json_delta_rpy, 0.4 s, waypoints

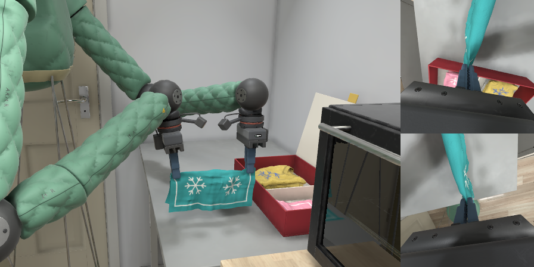R 418 -193 149, 12 -6 -99, -10 -99 5, 4. L 626 -213 149, 0 -5 -100, 10 99 -5, 3. Base. Camera 199 -1071 506, 30 92 -26, 95 -31 1

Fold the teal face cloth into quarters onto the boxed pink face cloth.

{"right": {"position": {"x": 3.5, "y": 41.3, "z": -0.1}, "rotation": {"roll": 3.7, "pitch": -0.7, "yaw": 0.3}, "grip": 0.03}, "left": {"position": {"x": 5.4, "y": 42.5, "z": -0.5}, "rotation": {"roll": 3.8, "pitch": -0.4, "yaw": 0.0}}}
